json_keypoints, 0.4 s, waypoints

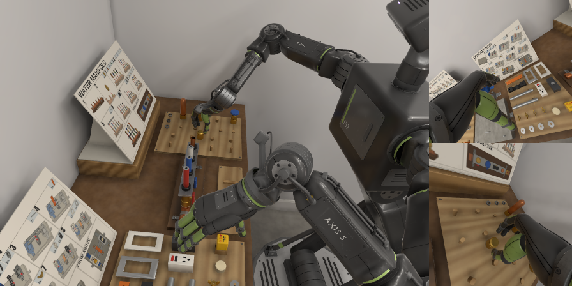R 496 -376 860, 0 0 -100, 56 -83 0, 39, tips 15 20 125, 24 74 125, 6 74 125, -10 40 66, -21 39 60. L 519 298 1113, 0 0 -100, -100 0 0, 96, tips 15 12 123, 21 -106 124, 4 -106 125, -13 -107 122, -28 -104 102. Base. Camera 584 650 1635, -11 -76 -64, -99 8 8
{"right": {"points": [495.3, -375.3, 979.8, 479.3, -351.3, 859.7, 512.3, -400.0, 859.9], "thumb": [15.1, 19.9, 124.6], "index": [24.0, 73.7, 125.5], "middle": [6.4, 73.9, 125.4], "ring": [-9.9, 40.2, 66.2], "little": [-21.1, 38.9, 59.6]}, "left": {"points": [519.0, 298.2, 1232.9, 460.8, 298.3, 1113.0, 576.8, 298.3, 1112.8], "thumb": [15.0, 12.0, 123.1], "index": [21.1, -105.6, 124.2], "middle": [4.0, -106.2, 125.3], "ring": [-12.6, -106.9, 121.5], "little": [-28.1, -104.4, 102.2]}, "base": [0.0, 0.0, 0.000]}

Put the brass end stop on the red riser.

{"right": {"points": [495.0, -375.0, 950.2, 479.3, -350.7, 830.0, 512.6, -399.7, 830.4], "thumb": [15.3, 19.4, 124.5], "middle": [6.4, 73.6, 125.3], "ring": [-10.0, 39.8, 65.8], "little": [-20.9, 38.8, 59.6]}, "left": {"points": [519.3, 298.2, 1232.7, 461.1, 298.2, 1112.8, 577.1, 298.2, 1112.6]}}
